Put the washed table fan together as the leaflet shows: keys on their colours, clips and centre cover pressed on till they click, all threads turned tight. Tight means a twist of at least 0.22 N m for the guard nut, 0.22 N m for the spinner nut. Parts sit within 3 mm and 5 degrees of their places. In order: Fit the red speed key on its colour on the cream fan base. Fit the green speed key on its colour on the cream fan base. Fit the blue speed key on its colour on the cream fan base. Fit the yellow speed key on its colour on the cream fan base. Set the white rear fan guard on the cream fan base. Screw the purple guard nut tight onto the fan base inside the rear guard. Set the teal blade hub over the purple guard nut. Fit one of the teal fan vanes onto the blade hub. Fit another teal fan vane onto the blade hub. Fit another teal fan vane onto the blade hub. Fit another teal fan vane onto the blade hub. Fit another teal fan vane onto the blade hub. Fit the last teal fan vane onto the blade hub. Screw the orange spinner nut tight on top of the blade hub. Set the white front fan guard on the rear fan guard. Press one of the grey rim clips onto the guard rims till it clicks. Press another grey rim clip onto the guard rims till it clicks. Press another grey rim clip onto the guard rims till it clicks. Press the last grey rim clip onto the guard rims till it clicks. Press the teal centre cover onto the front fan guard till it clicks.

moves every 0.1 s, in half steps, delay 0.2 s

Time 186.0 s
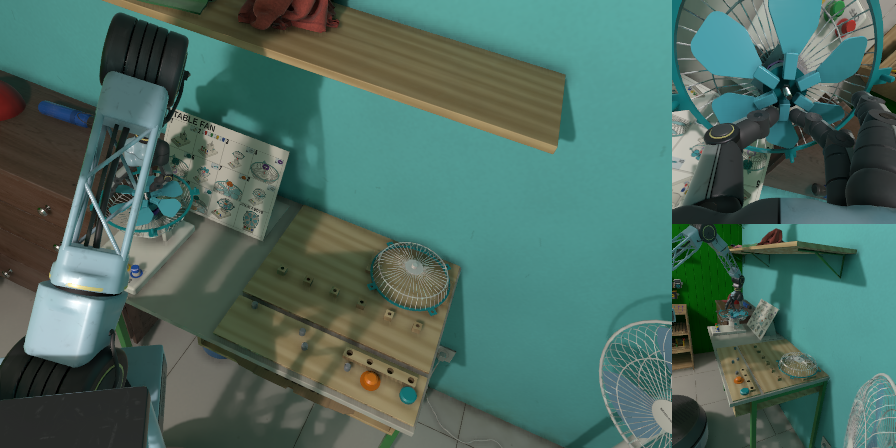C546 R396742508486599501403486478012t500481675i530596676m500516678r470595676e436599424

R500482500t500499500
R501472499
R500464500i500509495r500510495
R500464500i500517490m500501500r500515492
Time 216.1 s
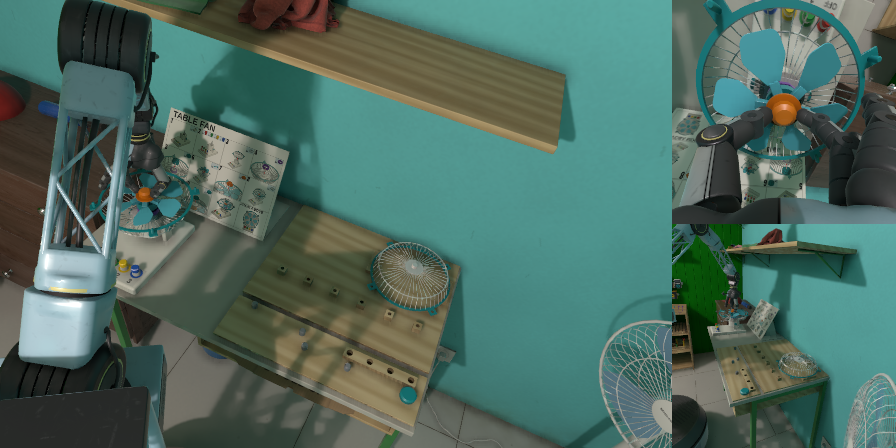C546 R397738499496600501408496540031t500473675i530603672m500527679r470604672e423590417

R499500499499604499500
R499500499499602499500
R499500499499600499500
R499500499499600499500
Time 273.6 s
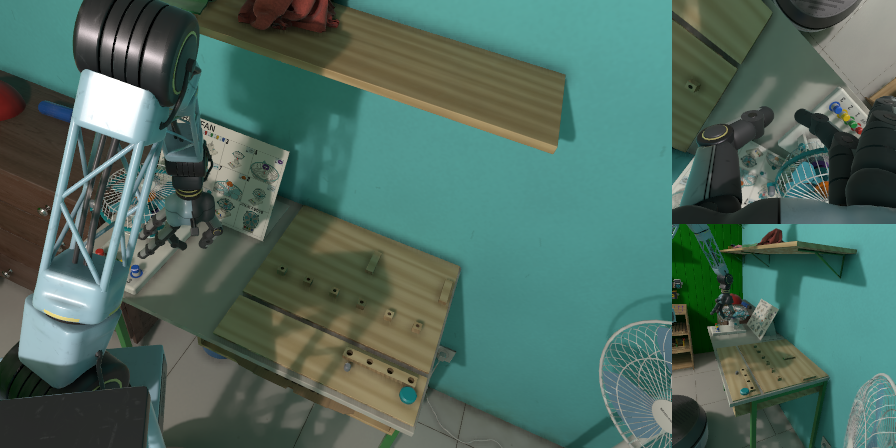C546 R448741448498600499402498481029t500473675i530621661m500525678r470623659e450574386

R629538433500522497500
R628536435500522497500r500501499
R625536435500524497500
R628536435499524499500
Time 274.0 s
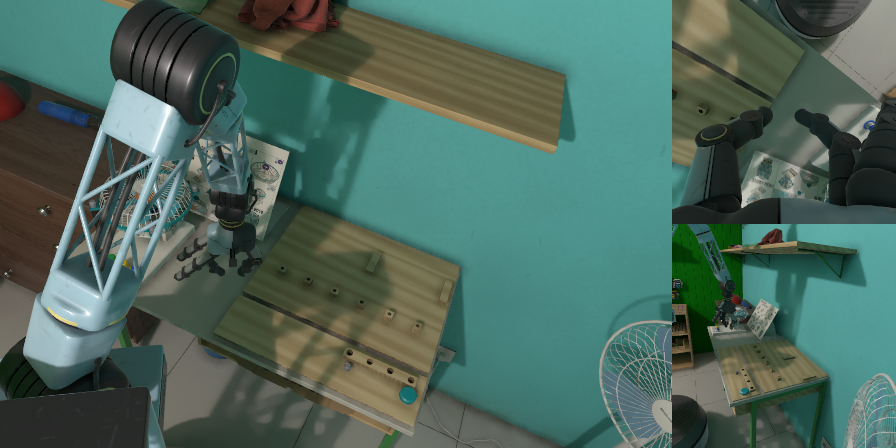C546 R471747436498600499400498494029t500472675i530624658m500525678r470624657e462577383

R628538435499524499500
R628538435501524499500
R626538433501522499500
R626536433500522497500
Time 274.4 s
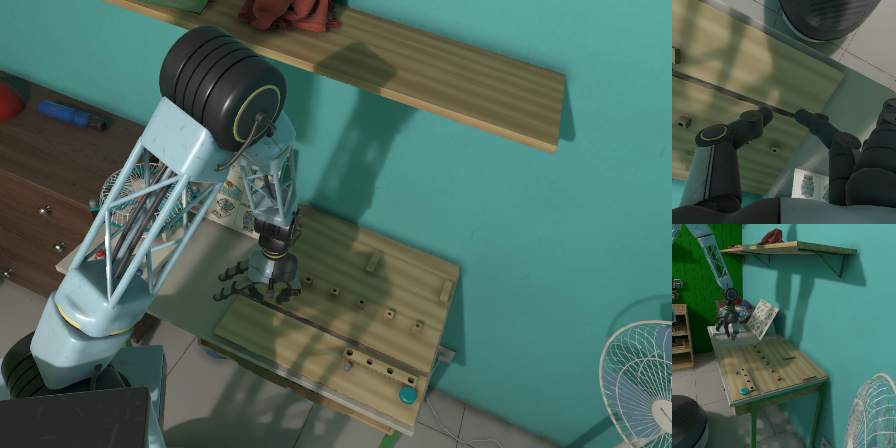C546 R500756421498600500401498513029t500472675i530624657m500525678r470625657e477582378

R622534437500522497500
R614532443500522497500
R605530446499520499500
R593528453499518499500
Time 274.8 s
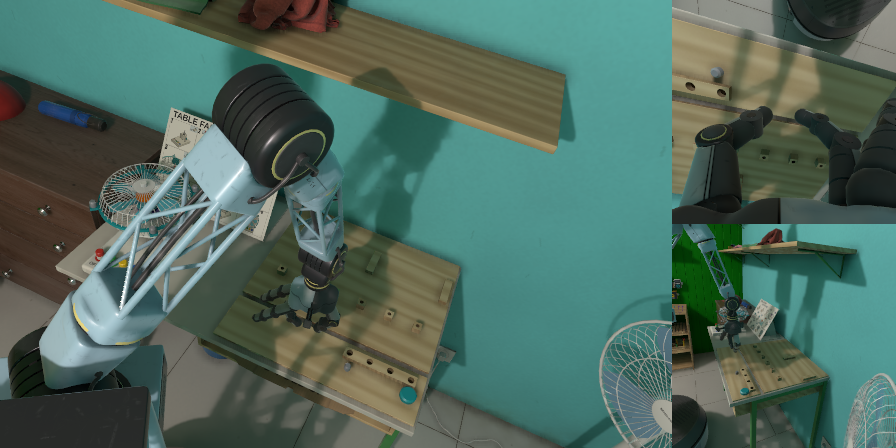C546 R524763409498600500404498528029t500472675i530624657m500525678r470625657e492589370

R580526458500516497500
R567524465500514497500
R556524471500514497500
R539524480499510499500
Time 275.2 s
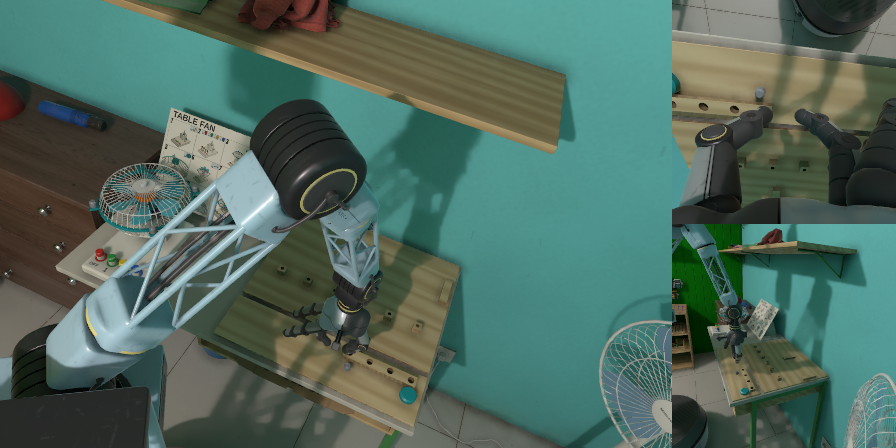C546 R540768401499600500408499538029t500472675i530624657m500525678r470625657e502595365

R525522488
R513518493500502500500
hold
R501502499
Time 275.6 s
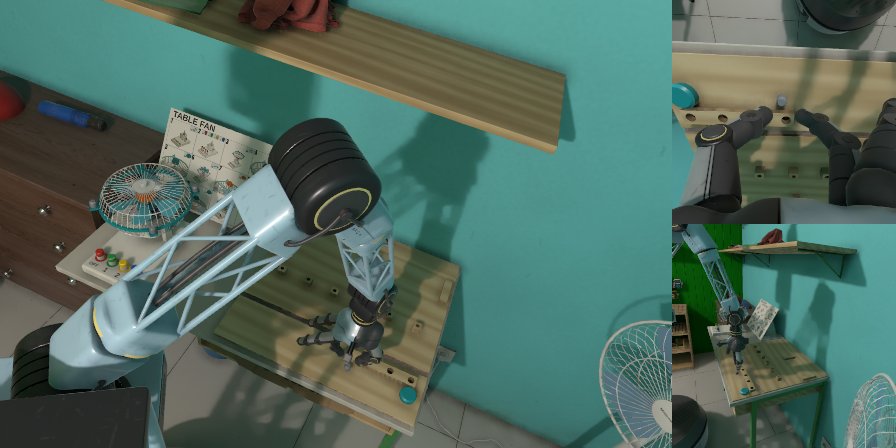C546 R544772398498600500409499542029t500472675i530624657m500525678r470625657e506600365

hold
hold
R497512497
R496526496
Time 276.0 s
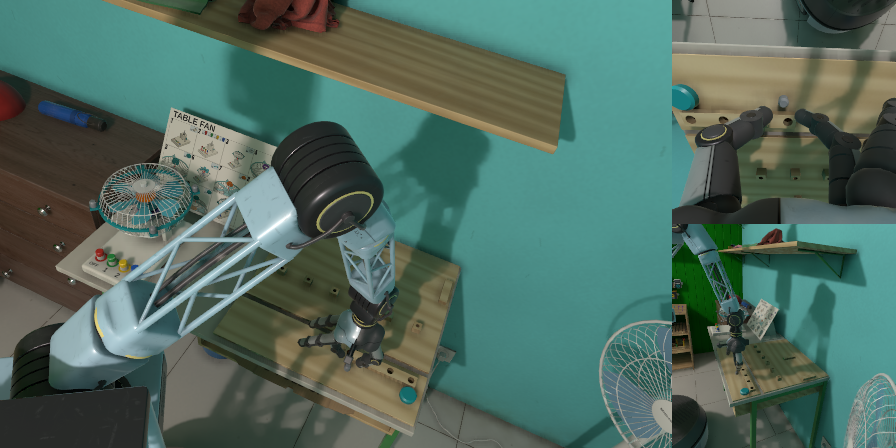C546 R544773398499600500409499542029t500472675i530624657m500525678r470625657e506600365

R496534496
R500532500501500499500
R500526500
R500522500t500501500m500499500
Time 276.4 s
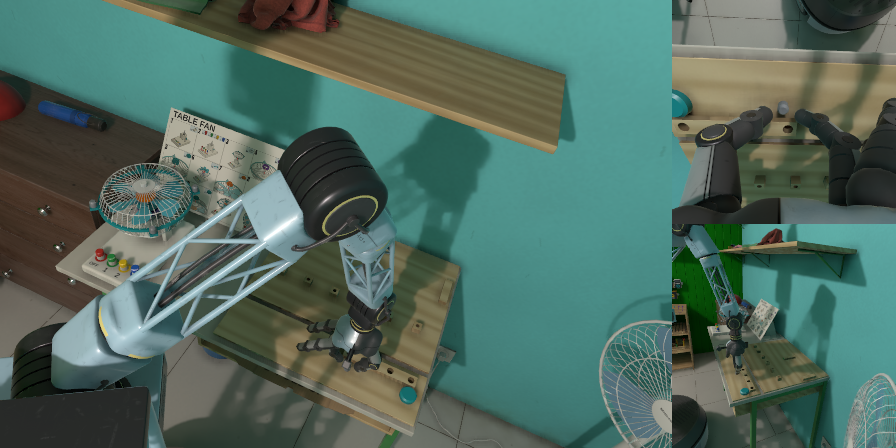C546 R544778398499600500409499542029t500472675i530624657m500525678r470625657e509603366

R500514500t500504500m500495500
Rt500507500m500492500
R497502500t500510500m500490500
R500502500t500501500i500499500m500497499r500499501
